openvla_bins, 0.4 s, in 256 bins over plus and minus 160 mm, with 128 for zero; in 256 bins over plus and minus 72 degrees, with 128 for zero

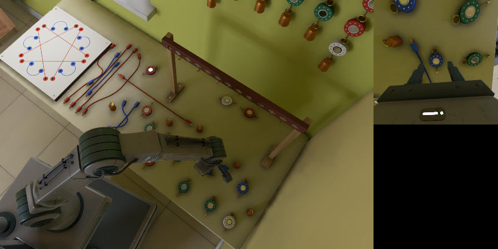R 82 160 1092, 0 36 93, -76 61 -24, 59. Base. Camera 1131, -1 -36 -93

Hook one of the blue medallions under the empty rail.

125 135 151 128 128 128 136 128 128 128
